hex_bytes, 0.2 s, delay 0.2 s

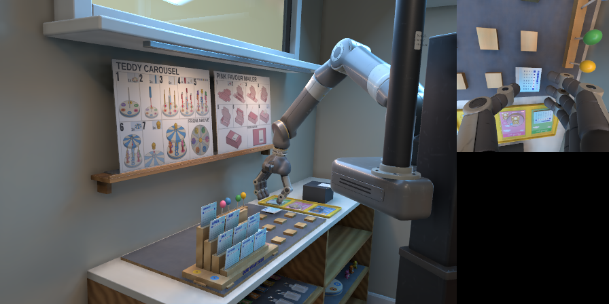R 187 400 1528, -13 99 8, -82 -15 55, 50, tips 0 -38 176, 30 36 178, 0 36 178, -30 36 178. Base. Camera 478, 0 14 99, 100 -3 0

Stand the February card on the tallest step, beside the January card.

7FD7FD813800800800AB3800800800800800800800800800800800800800800800
